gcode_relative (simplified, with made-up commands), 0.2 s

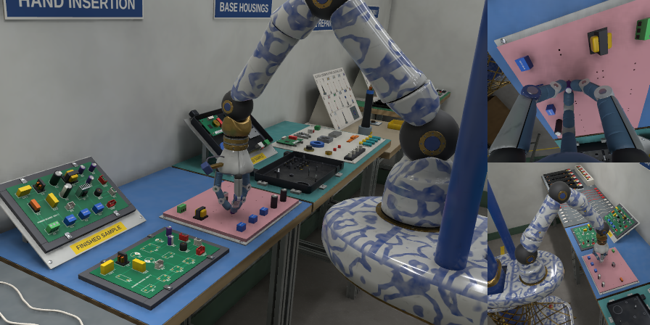R 471 98 31, 0 -1 -100, 81 -58 0, 8, tips 0 -12 146, 10 6 147, -11 6 147. Base. Camera -248 958 510, 60 -74 -31, -77 -64 5

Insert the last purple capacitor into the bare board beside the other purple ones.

G91 G1 X2.2 Y14.5 Z16.7 A0.0 B-0.1 C6.3 S0.0
